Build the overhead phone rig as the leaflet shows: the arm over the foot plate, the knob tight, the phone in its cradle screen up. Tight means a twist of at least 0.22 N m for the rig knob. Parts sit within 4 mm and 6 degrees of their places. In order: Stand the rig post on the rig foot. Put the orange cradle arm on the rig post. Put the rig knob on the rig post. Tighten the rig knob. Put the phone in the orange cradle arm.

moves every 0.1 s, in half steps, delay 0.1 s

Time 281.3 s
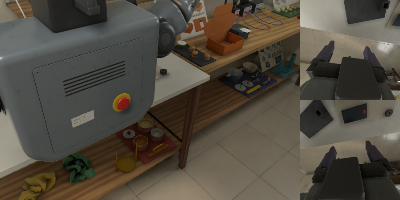C537 R483623505500600500578500562094e552535482 L427617448500600500578500562094e384510393

hold
B499500502
B496498507
B493496513
B489494520
B485492527
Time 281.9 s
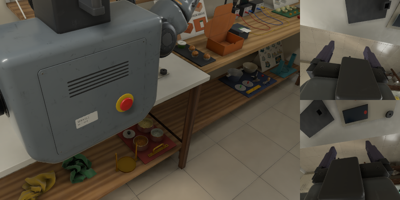C537 R482623504500600500576500565094e551535484 L427617446500600500576500565094e387510389

B482491534
B479489540
B476487546
B473485551
B470483556
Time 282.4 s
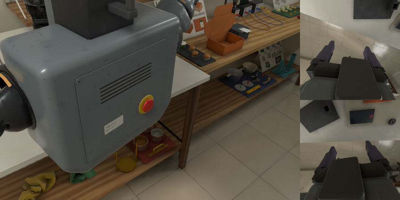C537 R474623500500600500564500577094e545534491 L429617434500600500564500576094e399510371

B468482561
B466481565
B463479569
B461478573
B460477576
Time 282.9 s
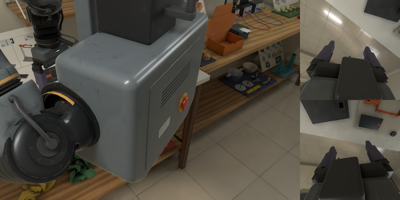C537 R463623491500600500540500592094e535534501 L439617414500600500540500592094e424510348

B460476579
B459475581
B457475581
B457475582
B457475583
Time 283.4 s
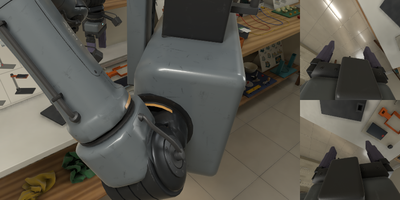C537 R454623478500600500513500599094e519534509 L453617398500600500513500599094e461510329

B457475583
B457475581
B458475580
B460476578
B461477576
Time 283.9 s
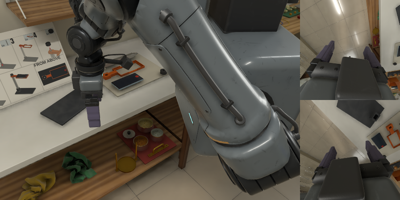C537 R450623463500600500481500598094e501534512 L473617386500600500481500598094e502510323

B462479572
B464480568
B466481565
B469482561
B471483555
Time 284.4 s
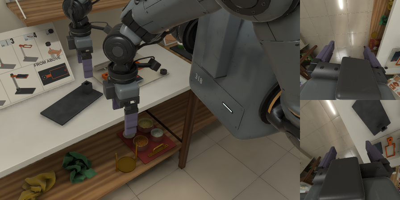C537 R449623449500600500457500590094e487534510 L492617381500600500457500590094e536510328

B473485550
B476487545
B480489539
B483491532
B486493526
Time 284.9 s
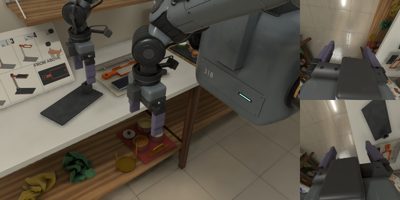C537 R451623440500600500442500581094e478535507 L505617381500600500442500581094e557510335

B489495519
B493497513
hold
hold
hold
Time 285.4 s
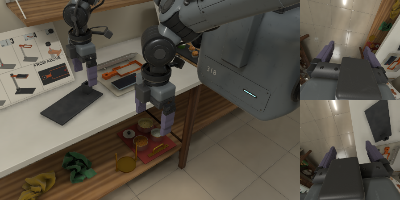C537 R452623439500600500439500579094e476535506 L508617381500600500439500579094e562510338

hold
R499508515500498500460e508500509
R495518534500496500500e519500521
R492532559498488502500e533506542
R490540578495476507500e542530565
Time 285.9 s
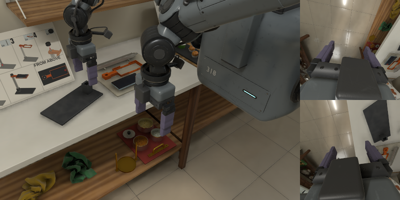C537 R451627446499600499435500576077e480535511 L508617381500600500439500579094e562510338

R492540579494464509500e548544574
R493540573494454511500e556528562
R492538571495448513500e568508551
R494538579495436517500
R495540585496426521500
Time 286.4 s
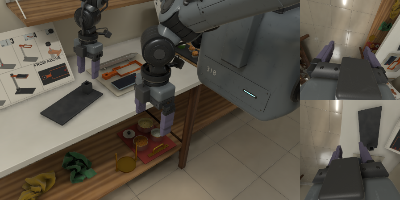C537 R448638467490599490408494539054e497540528 L508617381500600500439500579094e562510338

R496542591499422527500
R497542593500420529500
R497540595503418532500
R497540597505418536500
R500540598508418537500
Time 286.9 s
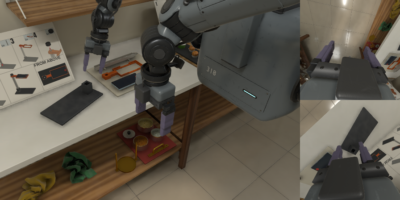C537 R447649492474594477412467465054e517535532 L508617381500600500439500579094e562510338

R503540602510418541500
R503538604516418546500
R505538605518418547500
R507536603520420549500
R507534605523424552500
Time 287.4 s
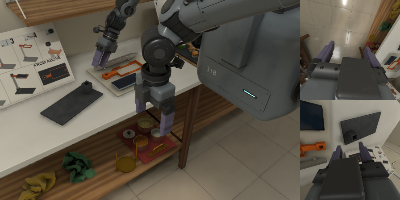C537 R448660521459584464481453414054e522539535 L508617381500600500439500579094e562510338

R509534604525428554500
R511534604528430556500
R513532602527438554500
R515530601526448548500
R518530598522460538500e530596525
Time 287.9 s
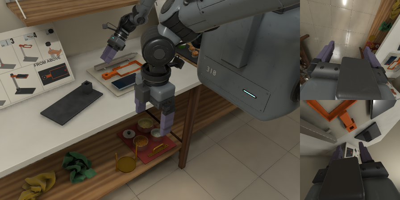C537 R451669550446570453553485417054e520559542 L508617381500600500439500579094e562510338

R519530594516474527500e549596519
R518528578510486516500e546584513
R513522554504494507500e528560506
R506514529e515532503
R500506512
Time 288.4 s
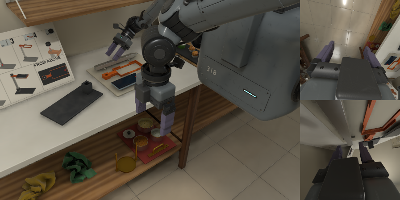C537 R455675568443566450566500425054e530579545 L508617381500600500439500579094e562510338

hold
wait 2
R500500500
hold
hold
R500510498
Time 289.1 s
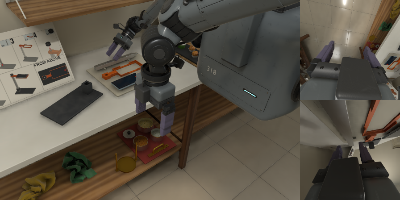C537 R455676568443566451566500425054e530579545 L508617381500600500439500579094e562510338

R499520496500502500500
R499528494
R502532498
R502530500
R502522500
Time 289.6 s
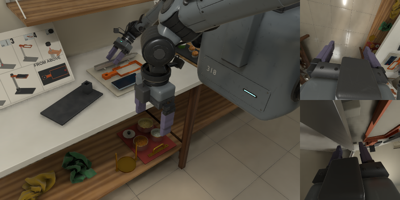C537 R455683567443566451565500424054e531585544 L508617381500600500439500579094e562510338

R500512500
hold
hold
R500500500500500500460
R500500500500500500460
R500500500500500500460
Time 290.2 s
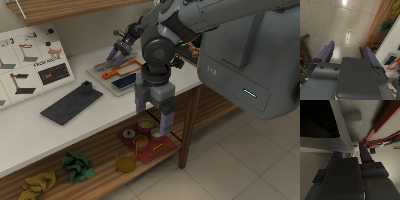C537 R455684567443566451565500424054e531587544 L508617381500600500439500579094e562510338

hold
R500500500500500500460
R500500500500500500473
hold
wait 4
R500484500
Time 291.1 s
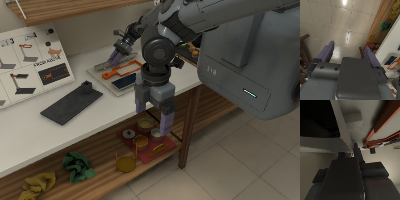C537 R455684567443566451565500424023e531587544 L508617381500600500439500579094e562510338

R502468498e521474502
R506464491
R513468475
R526472446
R536476419
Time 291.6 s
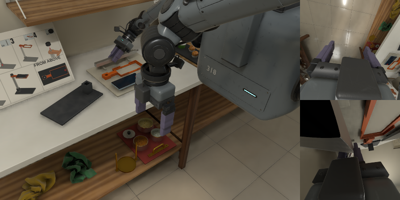C537 R458677563443566452565500424023e539576545 L508617381500600500439500579094e561510338

R539480404502500498500
R536480399507500494500
R532480399522498487500
R529482404534496479500e473388477
R523480412539496473500e447390470
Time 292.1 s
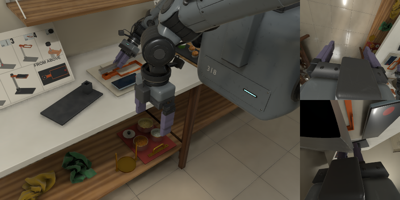C537 R468671537448576461565505424023e544552541 L508617381500600500439500579094e562510338

R516480417543494471500e438406468
R510476420545494468500e434424469
R503470426544494466500e420442470
R493468434540492467500
R482464442538492468500
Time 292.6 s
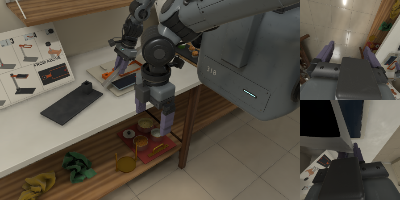C537 R470664515475597495572515432023e523533532 L508617381500600500439500579094e562510338

R472462453536494468500
R464458463534494468500
R457456470532496469500
R449458482533498471500
R446462487531498471500
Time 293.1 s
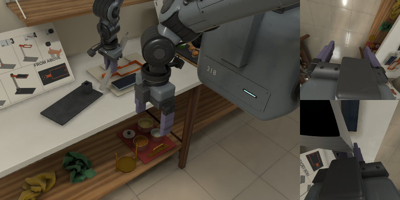C537 R462653504503596527581513443023e493539524 L508617381500600500439500579094e562510338

R454466493525498472500e413548463
R465474499518500478500e434506446
R468482503515500483500e444482436
R468482503515498485500e449478431
R466482503513498485500e452478426
